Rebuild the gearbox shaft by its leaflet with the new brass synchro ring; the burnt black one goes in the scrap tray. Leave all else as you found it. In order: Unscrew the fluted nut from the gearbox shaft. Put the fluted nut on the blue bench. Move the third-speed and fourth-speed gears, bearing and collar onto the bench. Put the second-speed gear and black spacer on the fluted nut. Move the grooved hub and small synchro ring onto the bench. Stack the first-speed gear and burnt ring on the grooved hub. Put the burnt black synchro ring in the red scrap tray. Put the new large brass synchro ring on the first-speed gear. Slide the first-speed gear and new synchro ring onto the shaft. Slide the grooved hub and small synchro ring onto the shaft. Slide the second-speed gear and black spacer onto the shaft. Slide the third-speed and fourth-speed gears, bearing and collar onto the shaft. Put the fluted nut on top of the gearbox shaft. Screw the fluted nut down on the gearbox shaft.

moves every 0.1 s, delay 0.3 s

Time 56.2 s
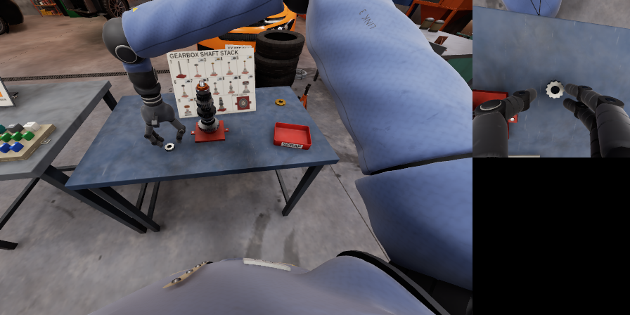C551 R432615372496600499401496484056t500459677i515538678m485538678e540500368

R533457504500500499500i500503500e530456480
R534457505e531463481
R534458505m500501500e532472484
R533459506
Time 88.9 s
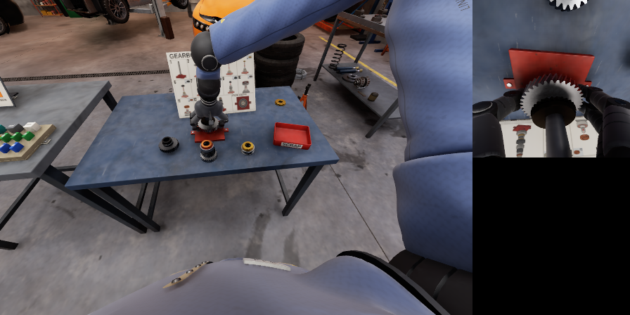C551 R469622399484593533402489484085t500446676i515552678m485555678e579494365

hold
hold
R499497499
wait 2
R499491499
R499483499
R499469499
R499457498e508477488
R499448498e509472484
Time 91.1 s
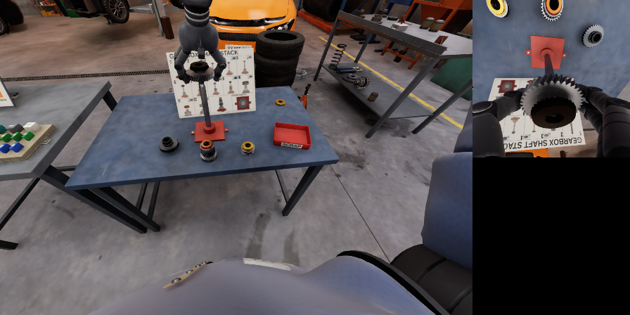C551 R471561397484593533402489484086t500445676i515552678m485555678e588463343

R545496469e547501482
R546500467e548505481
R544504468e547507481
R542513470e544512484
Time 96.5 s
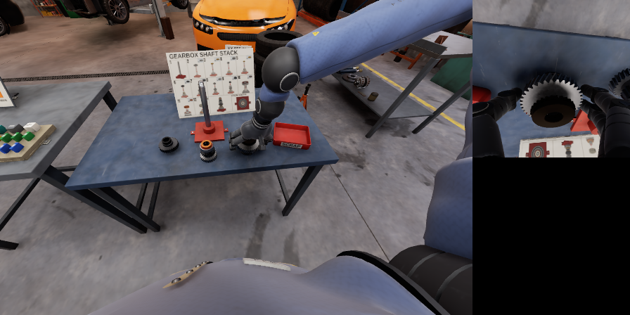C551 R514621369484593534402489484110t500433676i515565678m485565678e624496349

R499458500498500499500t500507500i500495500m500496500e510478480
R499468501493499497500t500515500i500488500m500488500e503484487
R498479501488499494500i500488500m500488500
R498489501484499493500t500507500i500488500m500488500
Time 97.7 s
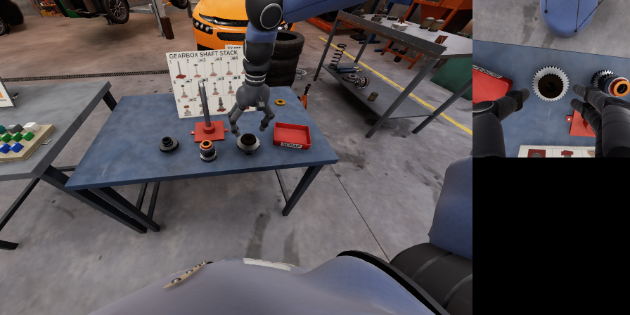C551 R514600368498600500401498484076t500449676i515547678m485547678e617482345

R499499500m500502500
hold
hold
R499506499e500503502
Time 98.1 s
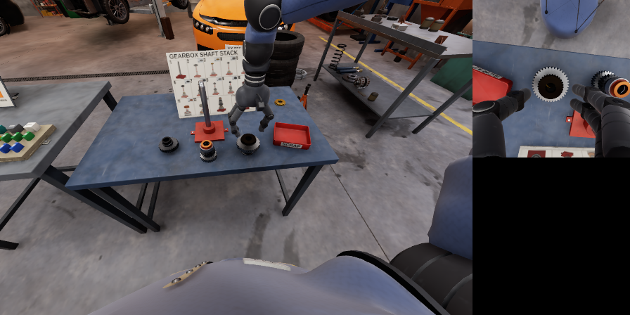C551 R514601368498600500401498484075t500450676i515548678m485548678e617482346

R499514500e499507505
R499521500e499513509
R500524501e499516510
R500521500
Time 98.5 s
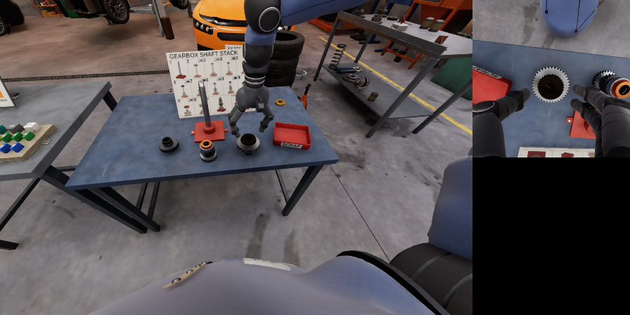C551 R513604369498600500401498484076t500450676i515548678m485548678e616483347

R499514499t500503499i500497499m500497499
R499506498t500504500i500497500m500497500
R499503498t500503498i500497498m500497497
R499502499t500504500i500497500m500497500
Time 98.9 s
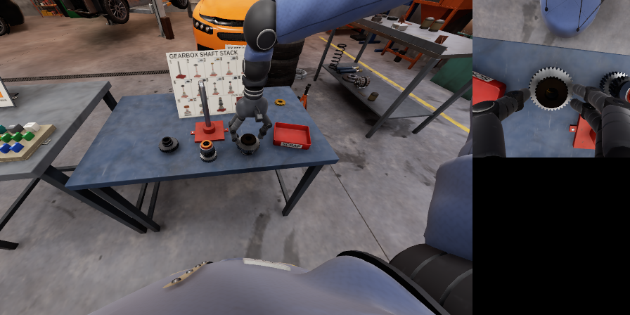C551 R514612369498600500401498484075t500451676i515548678m485548678e615488350

R499503499t500509498i500493499m500493499
R499504499t500504493i500496493m500496493
R499503499t500499499
Rt500499501i500503501m500503500
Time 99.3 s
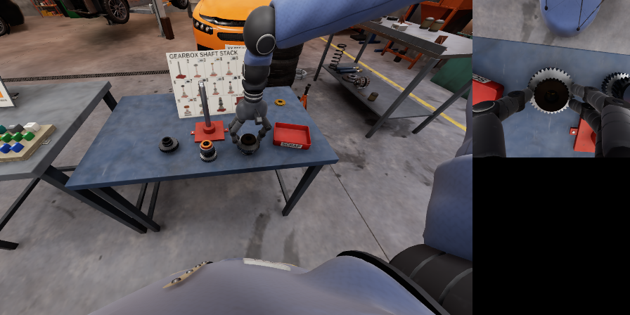C551 R514614369498600500401498484065t500456675i515543677m485543677e615489351

R499500499t500503502i500500504m500501504
Rt500505499i500497501m500498502
Rt500506496i500495497m500495498
Rt500506497i500496498
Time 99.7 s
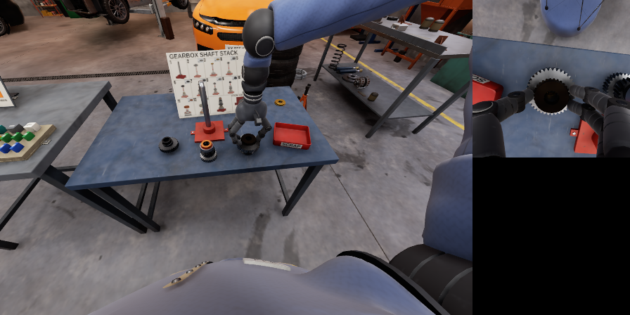C551 R514615369499600500401499484063t500457673i515543675m485542674e614489351

Rt500506497i500496498m500497498
Rt500506499i500495499m500497499
Rt500507498m500496499
Rt500508498i500494498
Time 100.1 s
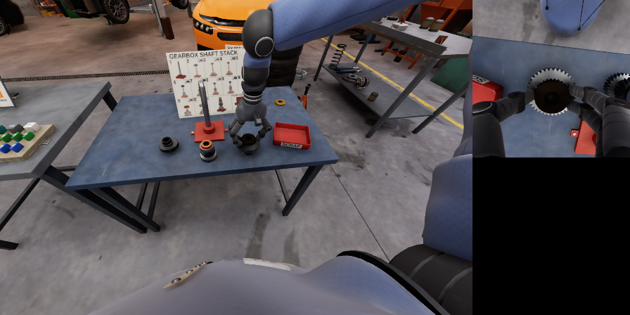C551 R514615369499600500401499484058t500459670i515540673m485539672e614490351

Rm500495498
Rt500509498i500493498m500494498
R499497499i500492498m500493498
R499493499t500510497
R499486499t500511497i500491498m500493498
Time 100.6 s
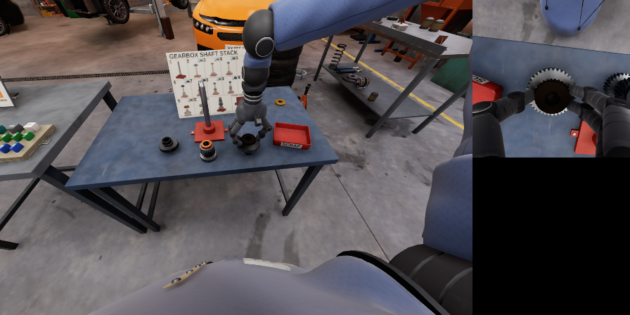C551 R514615369499600500401499484057t500460670i515540672m485539672e614490351

R499478499
R503474501500501500500t500512496i500490497m500492497e507487489
R511475504500503500500e513488486
R523479508500505500500t500514496i500489497m500491498e523494483
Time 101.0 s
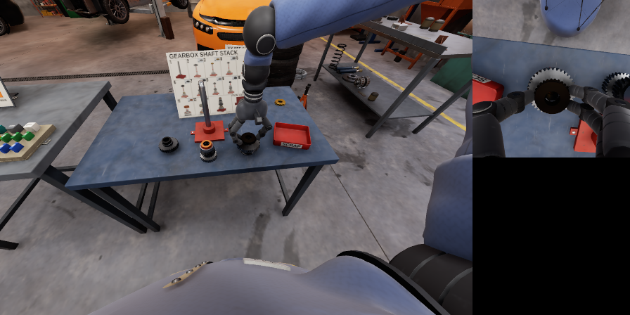C551 R514612369498600500401498484056t500460670i515540672m485538671e616488349

R535484512500507500500e532502481
R543490515500509500500t500515495i500488496m500490497e536507480
R547495517500510499500e536509480
R547498517500511499500t500516495i500486496m500488497e534510481
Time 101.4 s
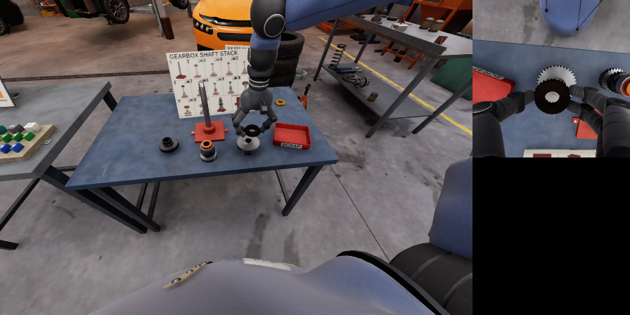C551 R521603371498600500401498489056t500461670i515539672m485538671e625484342

R547497517500511499500e533510480
R547500517500510499500t500517494i500485496m500487497e532512481
R546505516500509499500e529515483
R540513514500509499500t500518493m500486496e524517488
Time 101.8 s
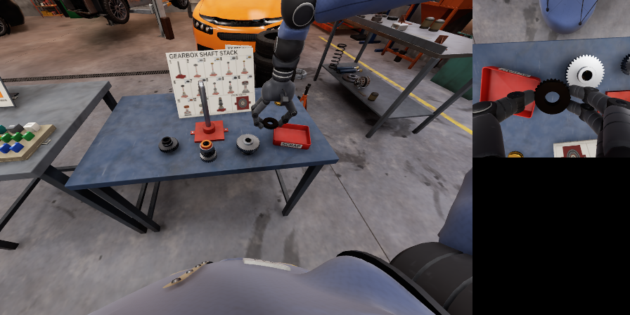C551 R540601379498600500400498504055t500461669i515539671m485538670e639488333

R531521511501507499500t500519493i500484495e518519494
R520525507501505499500e512518500
R510524503e506516504
R503518500e503512504
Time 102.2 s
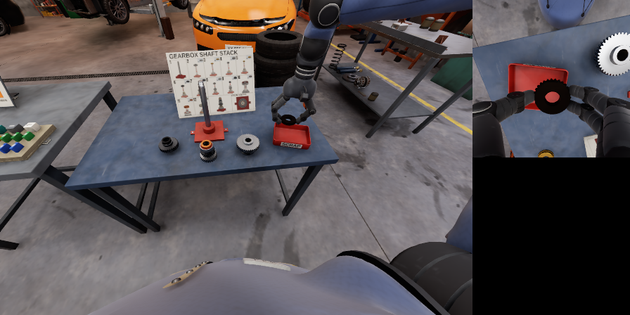C551 R559605385498600500402498517055t500461669i515539671m485538670e649494328

R500509499e500507503
R499501499
hold
R499498499
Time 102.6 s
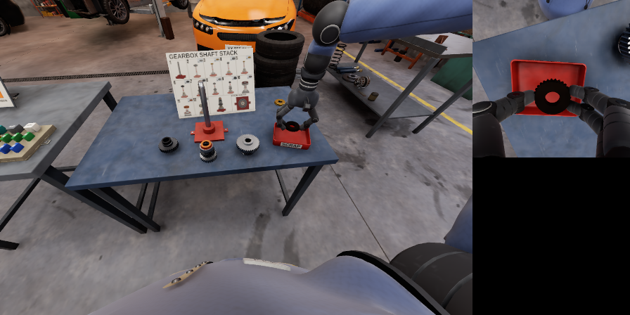C551 R563615387498600500402498520055t500461669i515539671m485538670e651499329

hold
hold
R502501500500499500500
R505505501500498500500
R505512501
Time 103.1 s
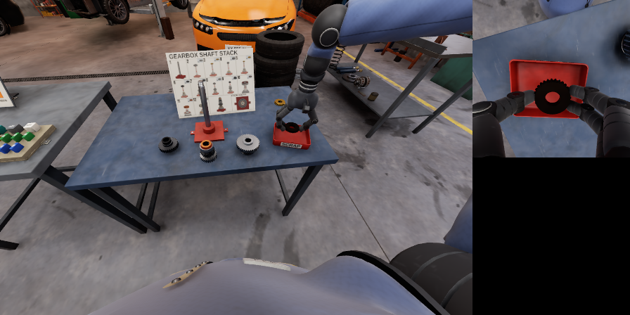C551 R563616387498600500402498520055t500461669i515540671m485538670e651499329

R503518500500499500500
R500519499
R499514499
R499509498
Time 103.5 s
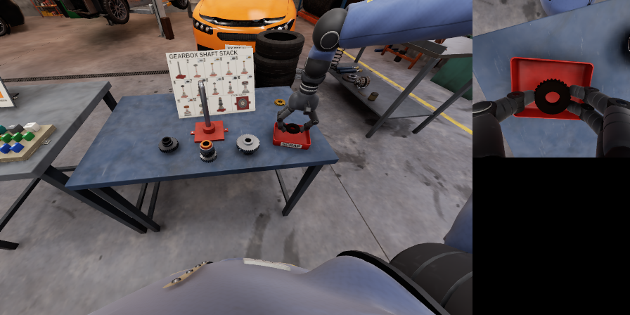C551 R565620388498600500402498518055t500461669i515540671m485538670e652502330

R500506498t500514495i500487497m500489497
R499502499t500505498i500496499m500496499
Rt500499501i500501501m500501501e500499500
Rt500499504i500502504m500502504
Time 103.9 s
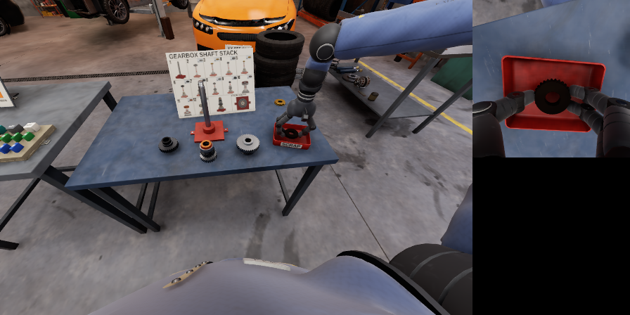C551 R565626387498600500402498518055t500461669i515540671m485538670e652505331

hold
Rt500499503i500500502m500501502
Rt500498503i500502503m500503503
R500497499t500497504m500503503
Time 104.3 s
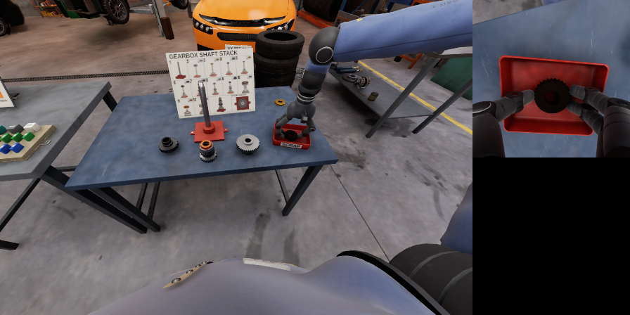C551 R565627388498600500402498518059t500459671i515542673m485540673e652505331

R500496499t500494505i500502503m500502504
R499496499t500494504i500501502
R499496499m500500501
hold
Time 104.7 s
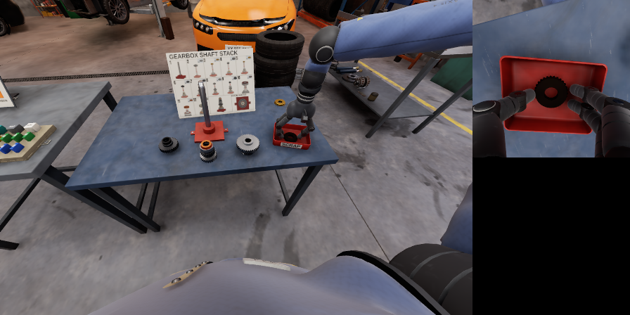C551 R565626388498600500402498518064t500458675i515544677m485544677e652504331

Rt500500499m500501500
Ri500501500m500502500
hold
R499497499t500499499m500502500
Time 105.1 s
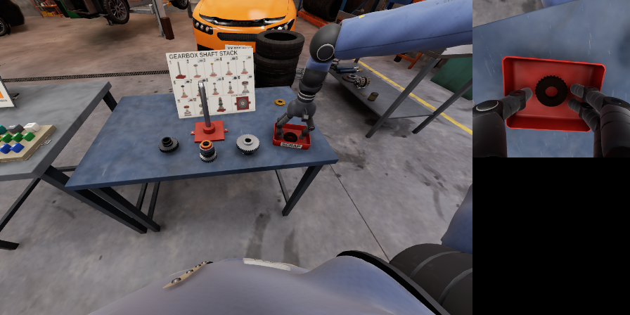C551 R565625388498600500402498518069t500453677i515545678m485545678e652504331

R499492499i500501500
R499484499
R499472499
R499465500e500485491
R499468503e498485493
R499476508500499499500t500503495i500498495m500498495
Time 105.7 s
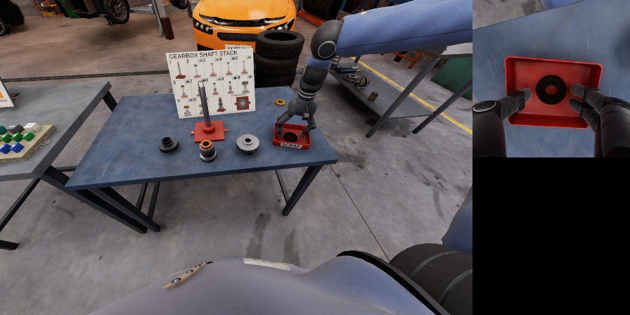C551 R565621388498600500402498518071t500452677i515546678m485546678e652502329

R500484523500496499500t500505500i500497500m500497500
R500487539500494499500t500502497i500498497m500498497
R499491548500494500500t500504499i500497499m500497499e475494520
R498492552500494500500t500499497i500500497m500500497
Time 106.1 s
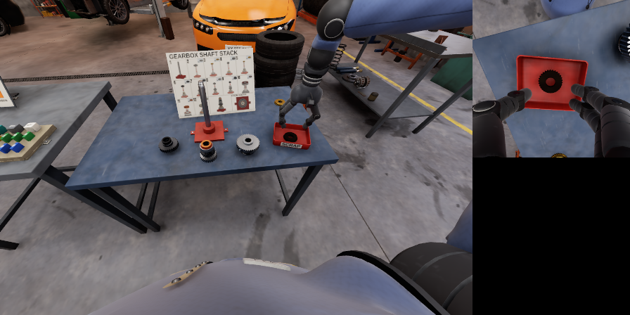C551 R565609391498600501401498517068t500454674i515544676m485544676e650496329

R499493553501493499500t500502499i500499499m500499499
R500494554501493499500t500498499i500502499m500502499e469498524
R500494554501493499500e466498525
R499493554501493499500e464500525
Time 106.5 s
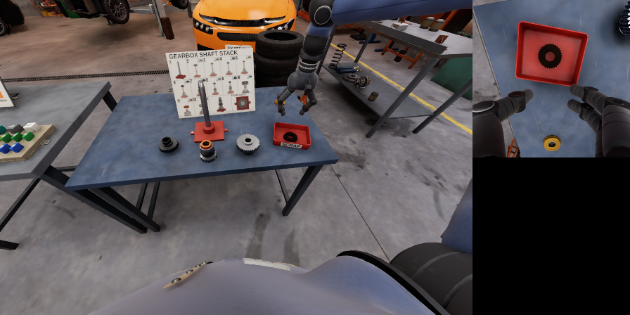C551 R565606411498600499400498508063t500457673i515542674m485542674e639494337

R499494554501493499500e462502526
R500495554502493499500e460504526
R500499553502493499500e458508527
R500505549502493499500e458513527
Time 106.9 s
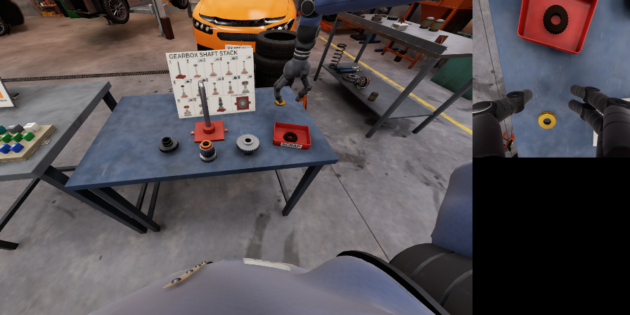C551 R565604434499600499400499497066t500455672i515544673m485544674e623492347

R499515541502495499500
R500525530502496499500
R500529517
R500526507
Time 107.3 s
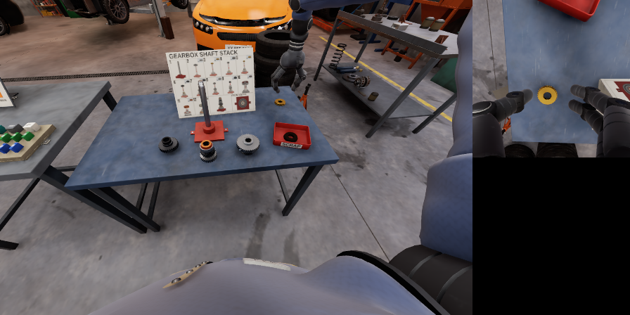C551 R566605456500600499401499487066t500455672i515544673m485544674e607496357

R500515501
R500506499
hold
hold
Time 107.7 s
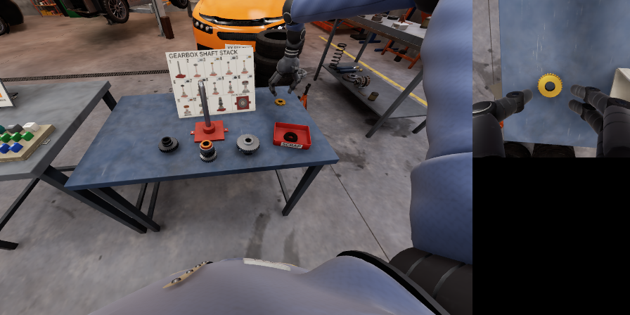C551 R566616462500600500401500484066t500455672i515544673m485544674e604503361

hold
R500504499
R500510499
R501517500500499500500
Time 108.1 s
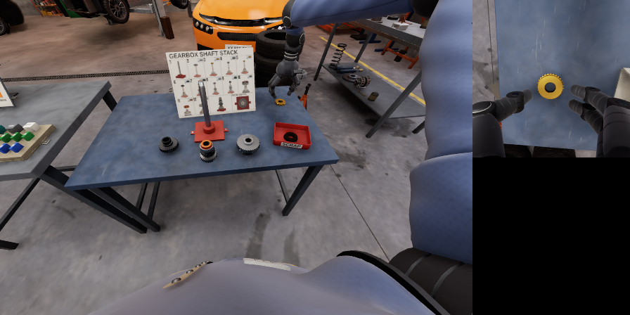C551 R566617463500600500401500484066t500455672i515544673m485544674e605503361

R501519501
R501516500
R500511499t500502496i500497496m500497496
R499507499t500503500i500497500m500497500
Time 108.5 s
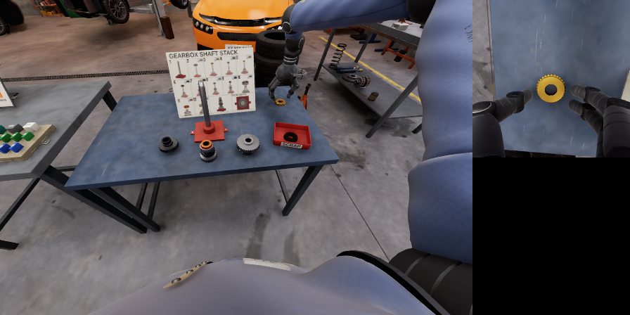C551 R567624463500600500401500483066t500455672i515544673m485544674e605507363

R499507499t500502498i500497496m500497496
R499506499t500504494i500498496m500498496
R499506499t500504499i500498499m500498499
R499506499t500508498i500495499m500495499
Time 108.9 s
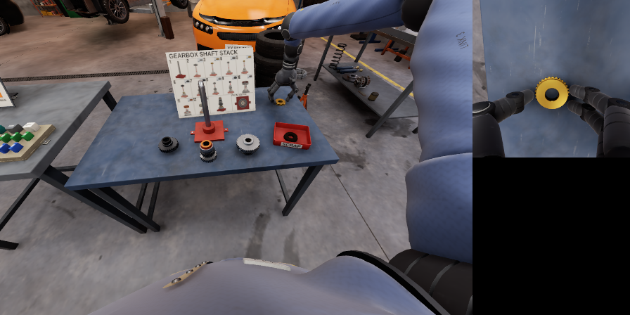C551 R567628463500600500401500484061t500458670i515541672m485541672e605510364

R499505498t500511498i500492498m500492498
Ri500492498m500492498
Ri500492498m500494498
Rt500509498i500493498m500494498
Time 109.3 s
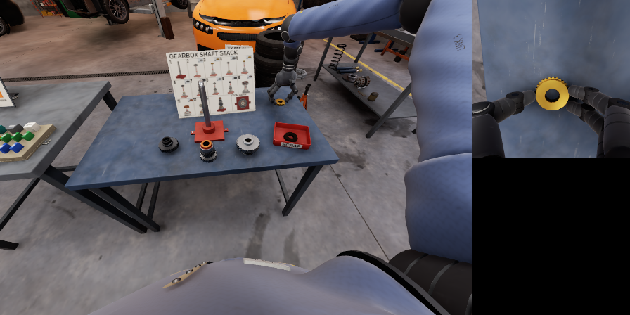C551 R567629464501600501401501484052t500463666i515537668m485537668e605511364

R499505499t500509497
Ri500493497m500494497
hold
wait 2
R499499498
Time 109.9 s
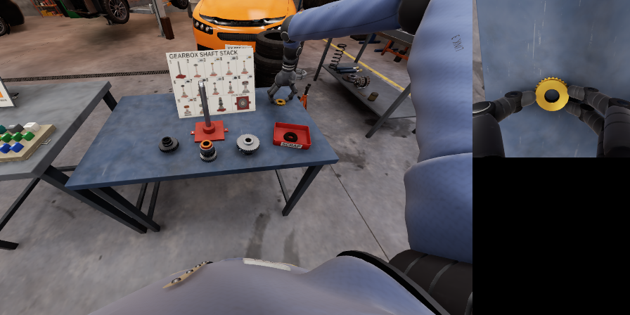C551 R567629464501600500401501484051t500463665i515537666m485535666e605511364

R499493498
R499481498t500510496i500492497m500494497
R498467498
R498455498m500496498
R499451498i500498498m500498498
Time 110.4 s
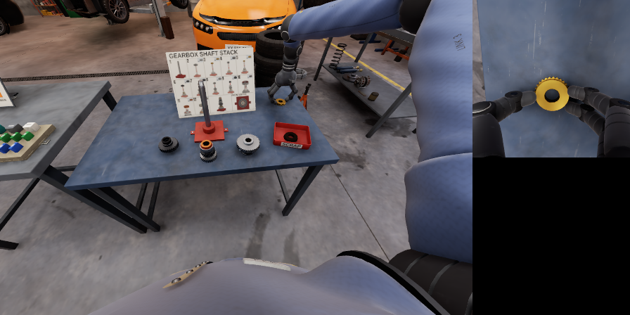C551 R567627463501600500401501483044t500467664i515534665m485533665e605509363

R498457496t500490501i500505497m500504497
R495466491t500500498i500497497m500497497
R489476480i500497498e501485494
R490486483
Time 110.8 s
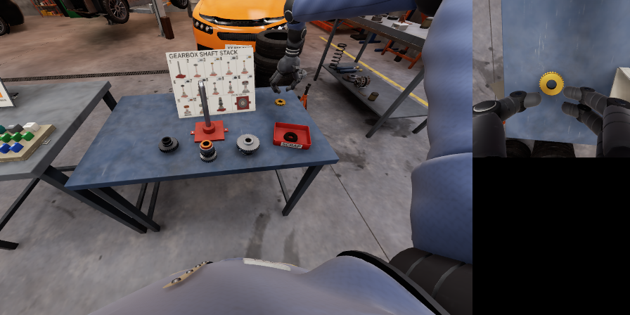C551 R566609463500600501401500483037t500470661i515530662m485529662e605501360

R494495491
R498499499499500500500
R499500500
hold
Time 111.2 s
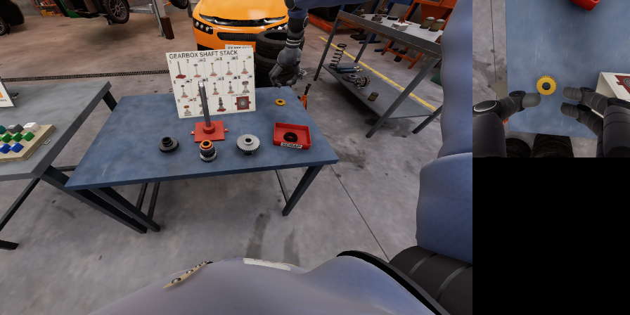C551 R563602457500600501401500484032t500472659i515527660m485527660e607496357

hold
R501504501t500496500i500503500m500503500
R502512504t500490503i500511506m500512506
R503522507t500487510i500516513m500516513
